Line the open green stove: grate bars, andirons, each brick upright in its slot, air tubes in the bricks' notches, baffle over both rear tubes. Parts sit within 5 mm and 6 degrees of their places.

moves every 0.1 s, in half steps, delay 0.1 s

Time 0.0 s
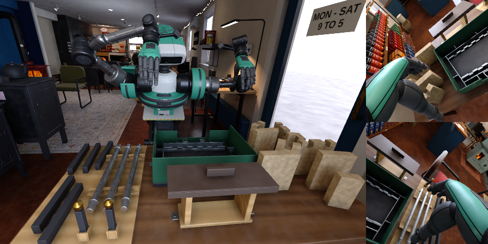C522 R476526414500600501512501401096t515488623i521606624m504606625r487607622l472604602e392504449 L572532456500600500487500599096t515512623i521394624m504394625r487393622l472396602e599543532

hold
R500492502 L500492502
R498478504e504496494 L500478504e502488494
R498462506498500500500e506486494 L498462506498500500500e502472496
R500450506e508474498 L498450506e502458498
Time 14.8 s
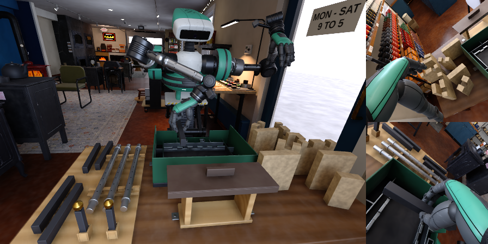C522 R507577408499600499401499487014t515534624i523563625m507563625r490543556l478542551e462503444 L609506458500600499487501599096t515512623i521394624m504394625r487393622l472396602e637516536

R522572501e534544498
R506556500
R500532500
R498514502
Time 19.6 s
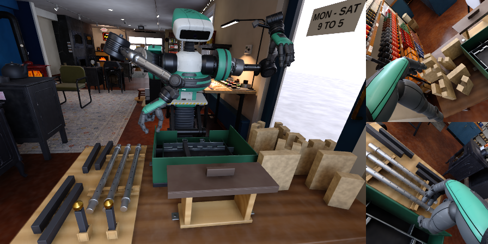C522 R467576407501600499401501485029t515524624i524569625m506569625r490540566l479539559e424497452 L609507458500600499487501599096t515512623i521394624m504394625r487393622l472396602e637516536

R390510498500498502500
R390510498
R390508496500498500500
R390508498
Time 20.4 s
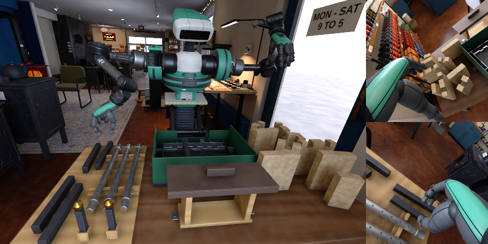C522 R419581406501600500402501482029t515525625i524569625m506569625r490540566l479539559e393508475 L609506458500600499487501599096t515512623i521394624m504394625r487393622l472396602e637516536

R420556498500498502500e479536529
R448572499e491532512
R474570497
R492550498
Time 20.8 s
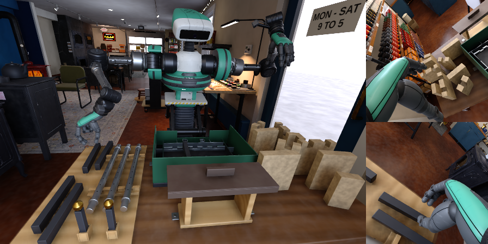C522 R406595406500600500402501481029t515525625i524569625m506569625r490540566l479539559e391514479 L609507458500600499487501599096t515512623i521394624m504394625r487393622l472396602e637516536

R502526500
R502510500
hold
hold
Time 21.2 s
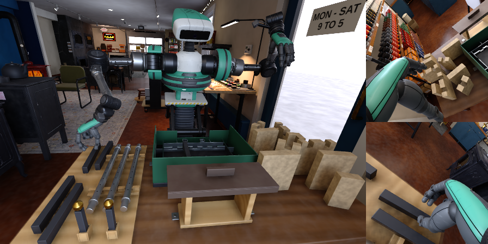C522 R406599406500600500402500481029t515525625i524569625m506569625r490540566l479539559e391515478 L609506458500600499487501599096t515512623i521394624m504394625r487393622l472396602e637516536

hold
hold
hold
R500500500
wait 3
R502510500
R502522500500500502500
R502532500
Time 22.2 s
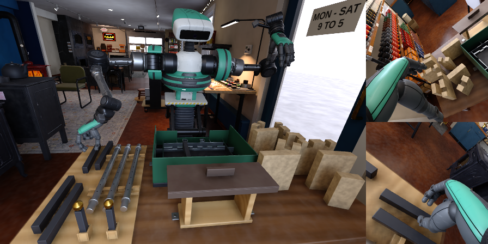C522 R406602406500600500402500481029t515525625i524569625m506569625r490540566l479539559e392516476 L609506458500600499487501599096t515512623i521394624m504394625r487393622l472396602e637516536

R502536498t500502500i500498500m500498500
R500532500t500504499i500499500m500499500
R500524500t500510498i500496500m500496499r500500498l500500498
R502514500t500502500i500497500m500497500r499500500l500499500
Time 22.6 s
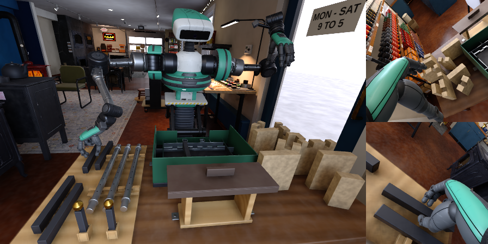C522 R406608405499600500402500481023t515529624i524567625m506567625r490540566l479539559e394517474 L609506458500600499487501599096t515512623i521394624m504394625r487393622l472396602e637516536

Rt500507498i500497499m500497499r500500499
R500500502t501515495i499494498m500494498r500500498l501500498
Rt502516495r500500497
Rt502520493i499492498m499493497r500500497
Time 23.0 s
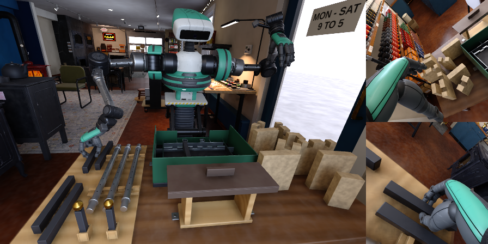C522 R407609405499600500402500481016t515532623i523563624m506563624r490540563l479539557e394518474 L609506458500600499487501599096t515512623i521394624m504394625r487393622l472396602e637516536

R498496500t502520493m499492497r500500497l501501498
R498486500t502522492i499489497m499490496r500500497l501501498
R500472500r500500497l500500498
R506444500t502522492i498487496m500488496r500500497l500500498
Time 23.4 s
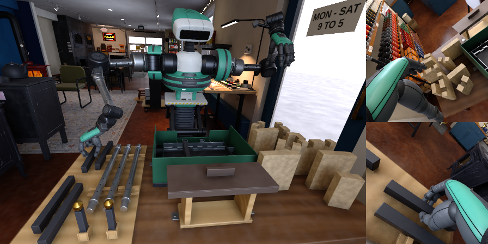C522 R406607406499600500402500481015t516534623i524563625m506563624r490540560l479540555e393517475 L609506458500600499487501599096t515512623i521394624m504394625r487393622l472396602e637516536

R514422499l500500498
R530402500t502523491m500488495r500501498l500501498
R548398502e502472498
R568412503
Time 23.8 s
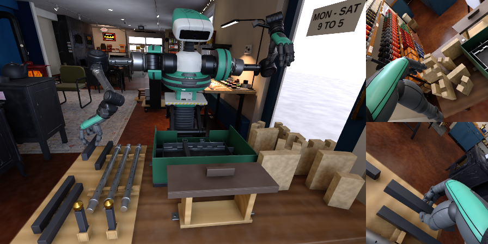C522 R412589405500600500402500481014t515534624i523563625m506563625r490541558l479541552e392513477 L609506458500600499487501599096t515512623i521394624m504394625r487393622l472396602e637516536

R584432502500502500500r500501499l500501499
R598450501
R606464503500502500500
R608474503r499501499
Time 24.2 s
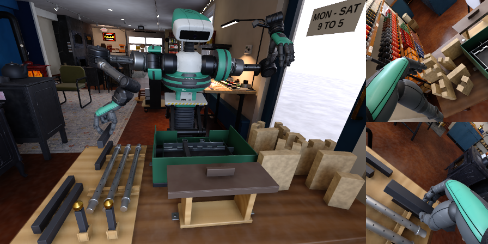C522 R432579406499600500402499482014t515533624i523563625m506563625r490541557l478542551e399509468 L609506458500600499487501599096t515512623i521394624m504394625r487393622l472396602e637516536

R608478503500502500500
R606480503e569486442
R606478503500502498500e573476448
R608478503500502498500e584464452
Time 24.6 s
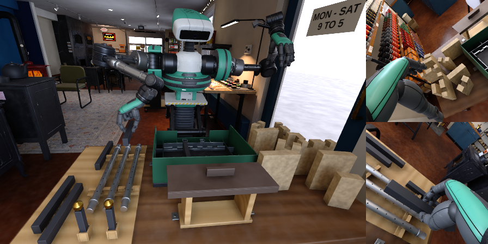C522 R456575406499600500401499484014t515533624i523563625m506563625r490542556l478542551e413505456 L609506458500600499487501599096t515512623i521394624m504394625r487393622l472396602e637516536

R608478505e590460457
R606478505500502500500e594460465
R606482505e599468471
R604496503500502498500e595490475
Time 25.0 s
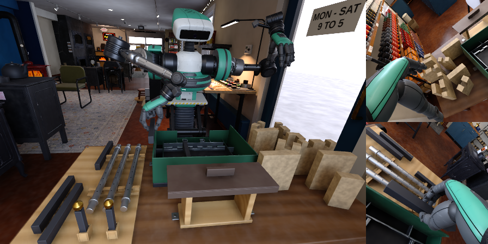C522 R479572407499600500401499485014t516533624i523563625m506563625r490542556l478542551e434497447 L609506458500600499487501599096t515512623i521394624m504394625r487393622l472396602e637516536

R598516503e591514477
R582546504
R562566503500502500500
R534572502
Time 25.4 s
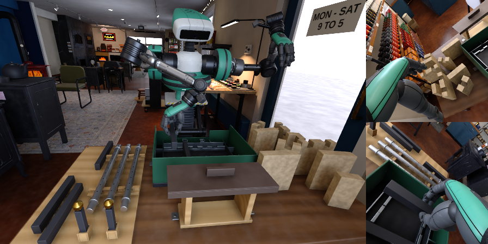C522 R498582407499600500401499487014t516533624i523563625m506563625r490542556l478542551e452504443 L609507458500600499487501599096t515512623i521394624m504394625r487393622l472396602e637516536

R514564501
R502544500
R498522502e498522498
R500504502
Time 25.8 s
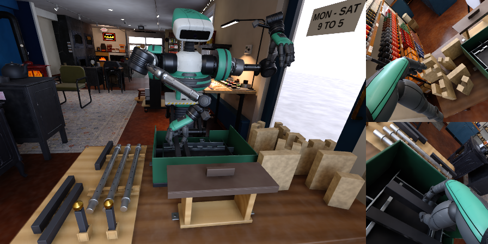C522 R500593407499600500401499487014t516533624i523563625m506563625r490542556l478542551e456511442 L609506458500600499487501599096t515512623i521394624m504394625r487393622l472396602e637516536

hold
R500494500
hold
hold
R496500500t501523491r500501500
